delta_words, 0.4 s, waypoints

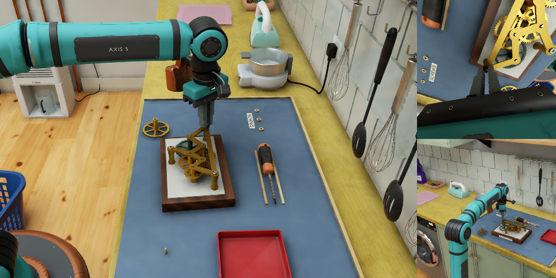R -3 588 849, 0 100 0, -74 0 -67, 9. Camera 694, 0 61 80, 100 -1 0

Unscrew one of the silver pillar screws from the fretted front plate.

R right 1 ccw 49 open 15
